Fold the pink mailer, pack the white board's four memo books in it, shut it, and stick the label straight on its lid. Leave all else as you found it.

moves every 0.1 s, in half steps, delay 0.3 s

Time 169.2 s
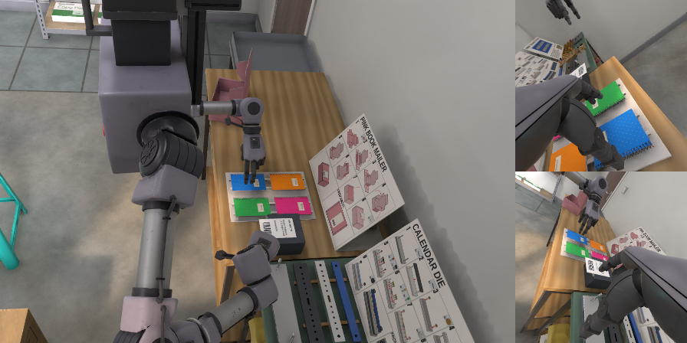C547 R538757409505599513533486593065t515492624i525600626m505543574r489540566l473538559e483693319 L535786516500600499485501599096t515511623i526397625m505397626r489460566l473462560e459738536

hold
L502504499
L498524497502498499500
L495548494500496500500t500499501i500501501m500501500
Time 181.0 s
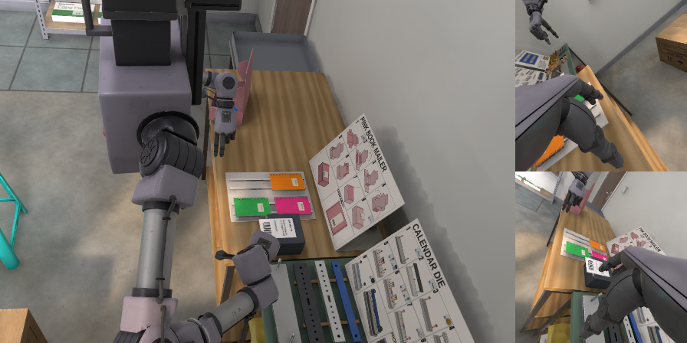C547 R538757409505599513533486593065t515492624i525600626m505543574r489540566l473538559e483693319 L509780539500600500492500600096t515509624i526398626m505398625r489460566l473462559e434718563

L586510477i500499500m500499500
L593510477500498500500
L599512475t500501500
L603512477502498499500
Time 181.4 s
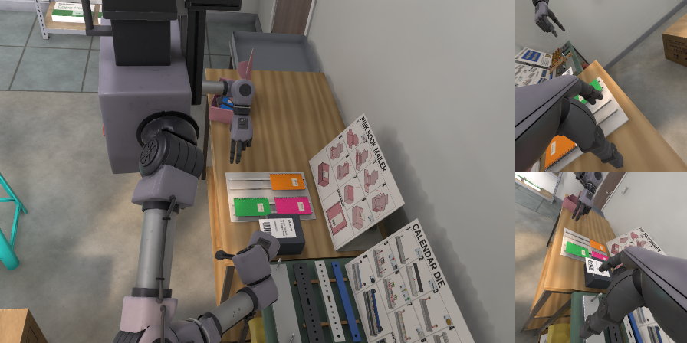C547 R538757409505599513533486593065t515492624i525600626m505543574r489540566l473538559e483693319 L526782533500600500492500600096t515509624i526398625m505398625r489460566l473462559e450730552

L607514479502496499500m500499500
L614514478502496499500
L618514480502496499500t500501500i500498499m500499500
L621516480502494499500
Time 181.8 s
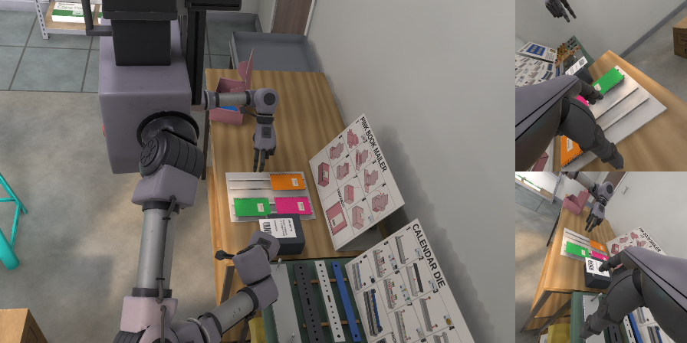C547 R538757409505599513533486593065t515492624i525600626m505543574r489540566l473538559e483693319 L549785528500600500490500600096t515510624i526398626m505397625r489460566l473462559e473735541

L602512485
L551506491
hold
hold
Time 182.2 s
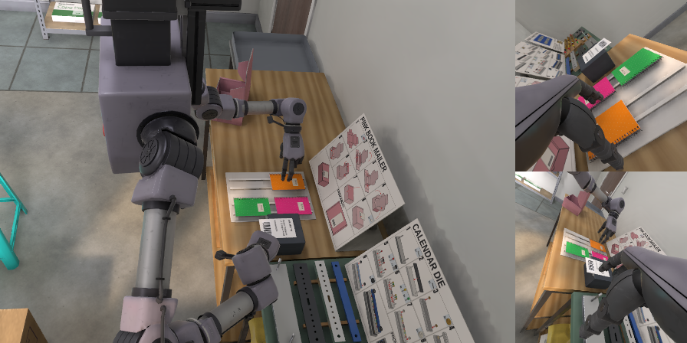C547 R538757409505599513533486593065t515492624i525600626m505543574r489540566l473538559e483693319 L574788524499600500488500599096t515511623i525401626m505396625r489460566l473462559e498729534

L500500503
L501510502
L499534498
L497550492500498500500t500499500i500496499m500501500
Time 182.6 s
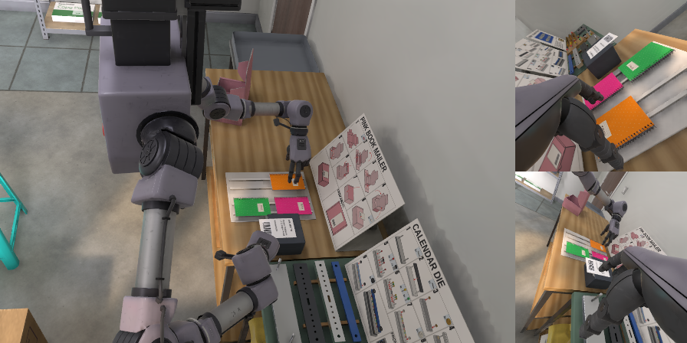C547 R538757409505599513533486593065t515492624i525600626m505543574r489540566l473538559e483693319 L575788524500600500487500599096t515510624i525401626m505396625r489460566l473462559e500728534

L498550494
L500542497t500498501i500499499m500502500
L500534500t500494502r500500499
L500524500t500499501i500499500r500500501
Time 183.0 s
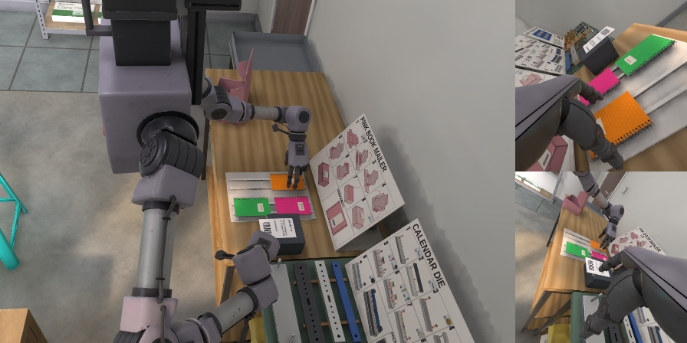C547 R538757409505599513533486593065t515492624i525600626m505543574r489540566l473538559e483693319 L574796523500600500486500599096t515510623i525399626m505396625r489460566l473462559e500728533

L500512500i500499500r500500501
Lr500500501
hold
Lt500497500i500502500m500503500r500500499
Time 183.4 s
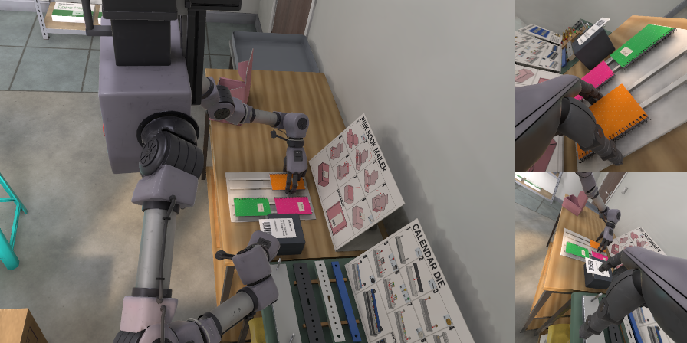C547 R538757409505599513533486593065t515492624i525600626m505543574r489540566l473538559e483693319 L574802523500600500486500599094t515506625i526397625m505398625r489460566l473462559e503727533

Lt500493500i499506500m500507500
Lt500490500i499509500m500509500
Lt500495500i499509500m500505500
Lt501500500i500501500m500505500
Lt501492501i500501500m500502500
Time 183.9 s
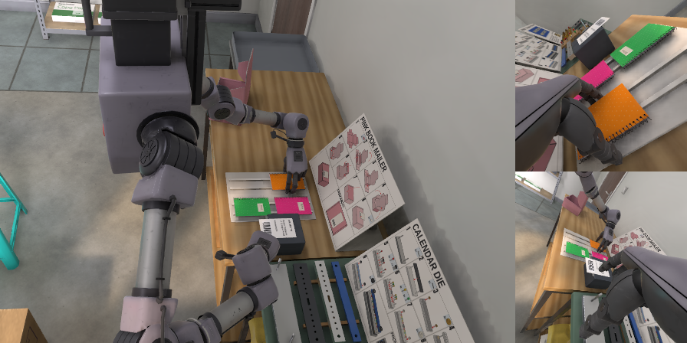C547 R538757409505599513533486593065t515492624i525600626m505543574r489540566l473538559e483693319 L574803523500600500486500599084t515502624i525403626m505403625r489460566l473462559e503727533

Lt501484501i500503501m500504500r500500497l500500498
Lt500478501i500508501m500507500
Lt500481500m500509500r500500497l500500497
Li499510501m500510500r500500497
